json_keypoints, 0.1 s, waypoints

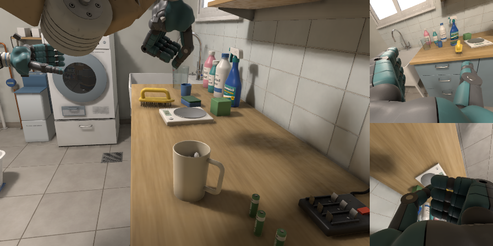R 632 -381 1148, 29 9 -95, -25 97 2, 0, tips 0 0 180, 43 9 145, 14 9 145, -14 9 145, -43 9 145. L 620 263 1072, 84 -54 -7, -54 -81 -23, 156, tips 0 97 180, 43 -93 183, 14 -93 183, -14 -93 183, -43 -93 183. Camera -13 -841 1247, 78 50 -36, 55 -83 4
{"right": {"points": [596.9, -392.5, 1262.1, 634.6, -390.9, 1147.7, 629.7, -371.5, 1148.1], "thumb": [0.0, -0.1, 180.4], "index": [42.7, 9.5, 145.1], "middle": [14.2, 9.5, 145.1], "ring": [-14.2, 9.5, 145.1], "little": [-42.7, 9.5, 145.1]}, "left": {"points": [519.4, 328.4, 1081.0, 571.7, 192.1, 1051.9, 667.8, 334.3, 1092.7], "thumb": [0.0, 96.6, 180.2], "index": [42.7, -93.4, 183.4], "middle": [14.2, -93.4, 183.4], "ring": [-14.2, -93.4, 183.4], "little": [-42.7, -93.4, 183.4]}}

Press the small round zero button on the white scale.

{"right": {"points": [627.4, -362.6, 1202.1, 670.0, -359.9, 1089.5, 664.7, -340.6, 1089.7], "thumb": [0.0, 0.5, 180.5], "index": [42.7, 9.0, 144.9], "middle": [14.2, 9.6, 145.4], "ring": [-14.2, 9.6, 145.4], "little": [-42.7, 9.0, 144.9]}, "left": {"points": [519.1, 328.0, 1081.0, 571.4, 191.6, 1052.1, 667.5, 333.7, 1093.0]}}
